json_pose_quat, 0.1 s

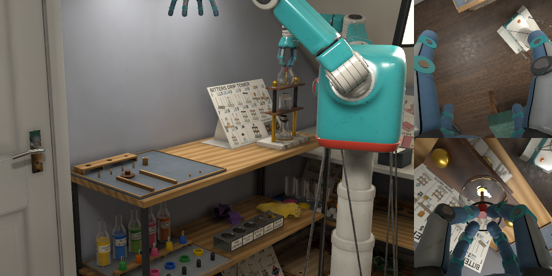R 369 -620 1227, 3 2 -100, 37 93 3, 18, tips 0 -15 122, 15 0 122, 0 16 122, -16 0 122. L 504 240 1468, 0 0 -100, 1 -100 0, 126, tips 0 73 123, 73 0 123, 0 -73 123, -73 0 123. Base. Camera -86 1847 1493, 31 -92 -24, -95 -32 0
{"right": {"position": [0.369, -0.620, 1.227], "rotation": [0.011, 0.187, 0.982, 0.014], "gripper": 0.018, "thumb": [0.000, -0.015, 0.122], "index": [0.015, 0.000, 0.122], "middle": [0.000, 0.016, 0.122], "ring": [-0.016, 0.000, 0.122]}, "left": {"position": [0.504, 0.240, 1.468], "rotation": [0.000, 1.000, 0.003, 0.000], "gripper": 0.126, "thumb": [0.000, 0.073, 0.123], "index": [0.073, 0.000, 0.123], "middle": [0.000, -0.073, 0.123], "ring": [-0.073, 0.000, 0.123]}, "base": [0.000, 0.000, 0.000]}

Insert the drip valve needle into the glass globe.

{"right": {"position": [0.369, -0.621, 1.226], "gripper": 0.026, "thumb": [0.000, -0.020, 0.123], "index": [0.020, 0.000, 0.124], "middle": [0.000, 0.020, 0.123], "ring": [-0.020, 0.000, 0.123]}}
